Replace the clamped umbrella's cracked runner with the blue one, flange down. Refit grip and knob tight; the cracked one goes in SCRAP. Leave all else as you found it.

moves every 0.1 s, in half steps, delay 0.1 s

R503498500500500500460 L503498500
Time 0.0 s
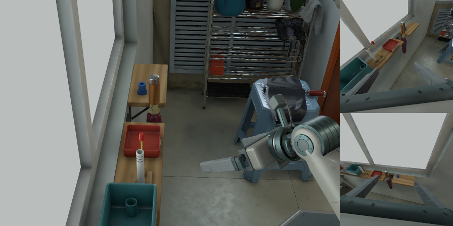C538 R548620567421557477487521597128e612624655 L535673438450567555576504564128e614675346

R493508493493506493460
R476520480483516483460
R455538463471530469464
R436554447462542456500
R425564438457554449500
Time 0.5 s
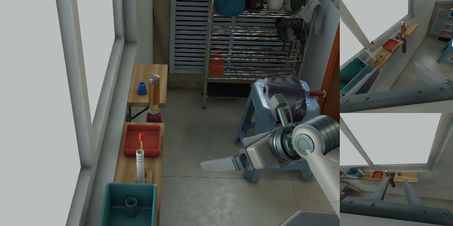C538 R542626562428566479505536593052e600624648 L535673438450567555576504564128e614675346

R421568433456560448500
R422568435459566448500e398500410
R422566435462570449500e414486416
R422566437466572451500e421484411
R422564437469574453500e429478413
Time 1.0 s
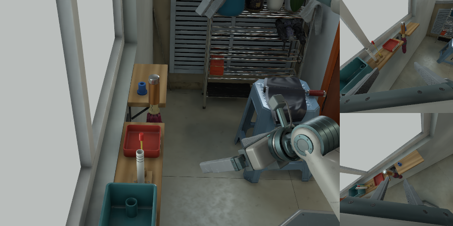C538 R524641547450585485562547563052e579623629 L535673437450567555576504564128e614675346

R422566437475578454500e428480401
R421564436478580454500
R422564435483582455500e434486388
R421562436487582458500e438486380
R423560439494584460500e441486368
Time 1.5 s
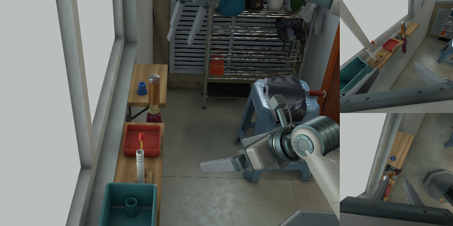C538 R507656533477597493597524508052e564619606 L535674437450567555576504564128e614675346

R423558439498584462500e446492353
R432552445501574467500e457490359
R445542456502562474500e469488375
R464524474501540484500
R483510490501522494500
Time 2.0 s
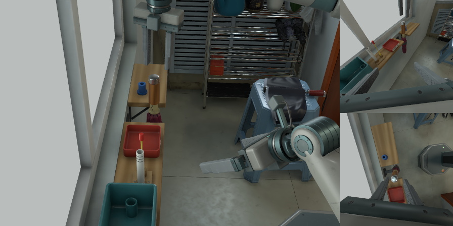C538 R493667522500600500591500458052e555617578 L535674437450567555576504564128e614675346

hold
hold
hold
hold
hold
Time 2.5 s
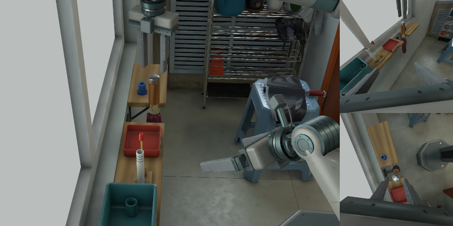C538 R492667522500600500589500455052e554617577 L535674437450567555576504564128e614675346

hold
R505496504
hold
hold
hold
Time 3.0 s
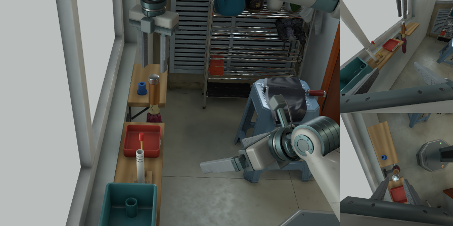C538 R492667522500600500589500455052e554617577 L535674437450567555576504564128e614675346

R503502500
R503520500
R501542502
R502556503
R501554504
R502536503
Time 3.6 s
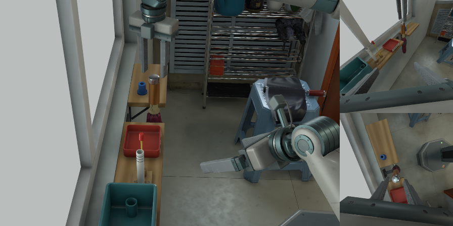C538 R492674521500600500589500455052e554621578 L535674437450567555576504564128e614675346

hold
hold
hold
R504498502500500500460
R504500502500500500460
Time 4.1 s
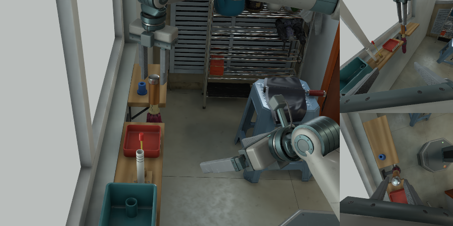C538 R492677522500600500589500455052e554623579 L535674437450567555576504564128e614675346

R504500502500500500460
R506498501500500500490
R506498501500500500490
R506498501500500500490
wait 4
R504498502500476500500
R504498502500450500500
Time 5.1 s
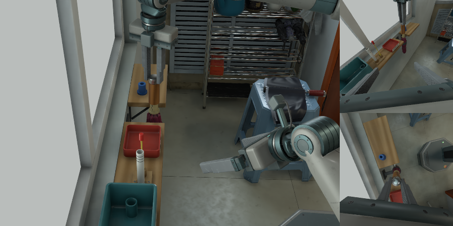C538 R492677522500600500589500455030e554622579 L535674437450567555576504564128e614675346

R504498502500414500500
R504498502499390498500
R504498502499374498500
R504498502500370500500
R504498502500368500500
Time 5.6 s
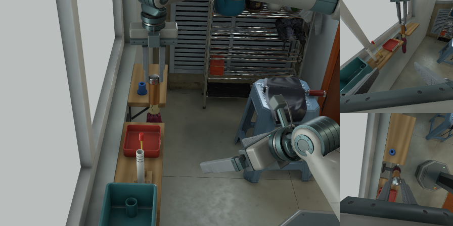C538 R492677522500600500597500524030e554623579 L535674437450567555576504564128e614675346

R503498500500368500500
R503498500500368500500
R503498500500368500500
R503498500500368500500
R503498500502366499500
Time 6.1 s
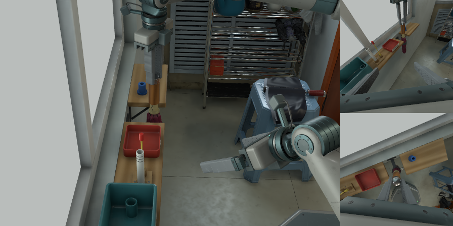C538 R492677522500600500534500594030e554623579 L535673437450567555577504564128e614675346

R503498500502366499500
R503498500500366500500
R502498499500368500500
R502498499500368500500
R502498499500368500500
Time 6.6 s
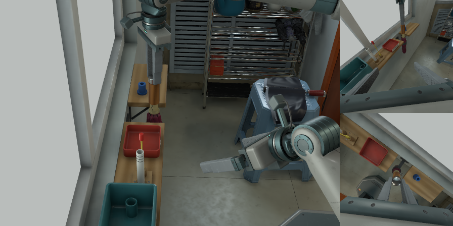C538 R492677522500600500440500580030e554623579 L535673437450567555577504564128e614675346

R502498499500368500500
R503498498500368500500
R503498498500366500500
R503498498500366500500
R503498498500366500500
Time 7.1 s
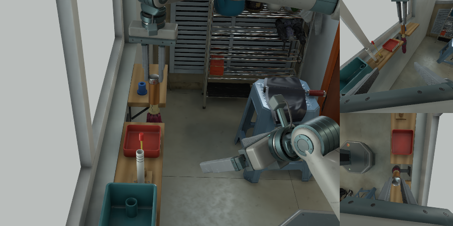C538 R492677522500600500400500495030e554623579 L535674437450567555576504564128e614675346

R503498498500368500500
R503498498500368500500
R503498498500368500500
R506498498500366500500
R506498498500366500500
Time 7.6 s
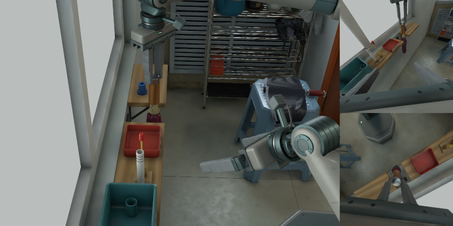C538 R491677522500600500449500414030e554623579 L535674437450567555576504564128e614675346

R506498498500368500500
R506498498500368500500
R504498499500374500500
R504498499500410500500
hold
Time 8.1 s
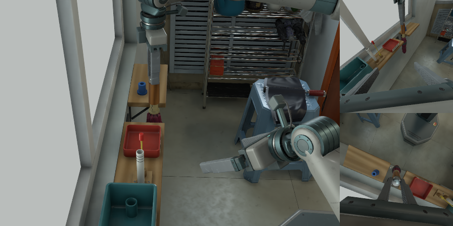C538 R491677522500600500542500409030e554623579 L535674437450567555576504564128e614675346

hold
hold
R506498501
R506498501500500500500
R506498501500500500512
hold
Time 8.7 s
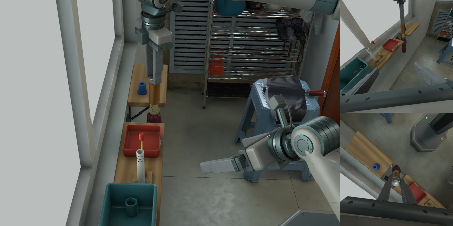C538 R491677522500600500553500415030e554623579 L535674437450567555576504564128e614675346

hold
hold
R501498502500508500500 L501498502
R501498502500544500500
R503498500500584500500
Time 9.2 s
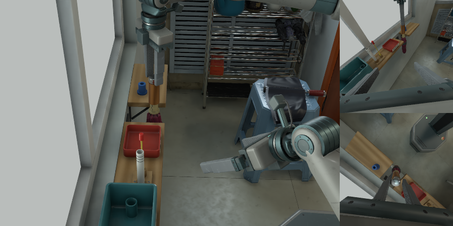C538 R492677522500600500550500414042e554623579 L535674437450567555576504564128e614675346

R504498502500614500500
R504498502500626500500
R502498503500630500500
R502498503500630500500
R502498503500630500500
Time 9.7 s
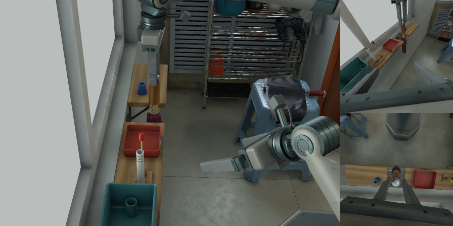C538 R492677522500600500468500405042e554623579 L535674437450567555576504564128e614675346

R504498502500628500500
R503498500500630500500
R503498500500630500500
R503498500498630501500
R502498503500628503500
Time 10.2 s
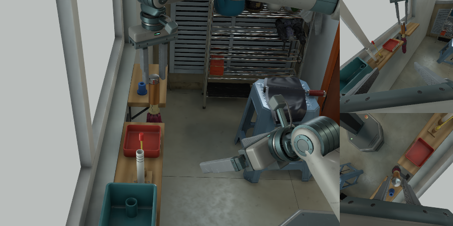C538 R492677521501600500404501472042e554622578 L535674437450567555576504564128e614675346

R502498503501628502500
R504498502500630500500
R504498502500630500500
R504498502500630500500
R502498503500630500500
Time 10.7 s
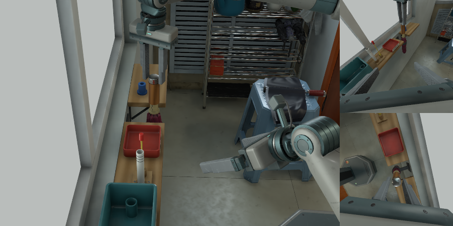C538 R492677522500600500422500563042e554622579 L535674437450567555576504564128e614675346

R503498500498630501500
R503498500498630501500
R504498502500628500500
R504498502500628500500
R504498502500630500500e497506492
